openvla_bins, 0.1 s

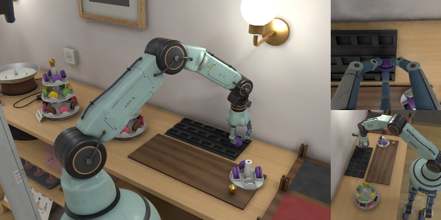R 293 114 1361, 10 82 57, 40 49 -77, 22, tips 0 -19 146, 16 9 147, -17 10 146. Base. Camera 1656, -1 -88 -48

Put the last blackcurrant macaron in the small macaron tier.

128 124 123 128 127 127 13 128 128 128 128 128 128 128 128 128 128 128 128
